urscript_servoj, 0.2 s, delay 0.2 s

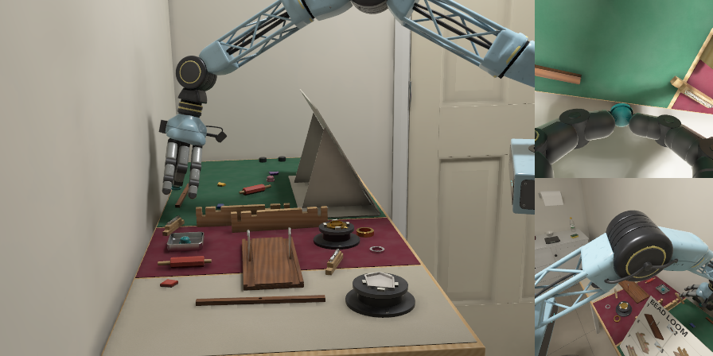R joints 3 54 13 67 2 49 -119, 951 118 77, 17 22 -96, -53 84 10, 13, tips 0 -21 159, 30 106 171, 0 15 161, -30 106 170. Torso joints 488. Base. Camera 225 1454 468, 33 -91 -25, -94 -33 -4
servoj([0.0473, 0.9444, 0.2203, 1.1651, 0.0376, 0.8579, -2.0805])
rq_move(234)
set_thumb([0.000, -0.021, 0.159])
set_index([0.030, 0.106, 0.171])
set_middle([0.000, 0.015, 0.161])
set_ring([-0.030, 0.106, 0.170])
set_torso([0.488])
set_base([0.000, 0.000, 0.0000])

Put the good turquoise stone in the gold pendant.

servoj([0.0338, 0.7165, 0.2186, 1.5850, 0.0425, 0.4703, -2.0100])
rq_move(255)
set_thumb([0.000, -0.018, 0.157])
set_index([0.030, 0.105, 0.171])
set_middle([0.000, 0.009, 0.158])
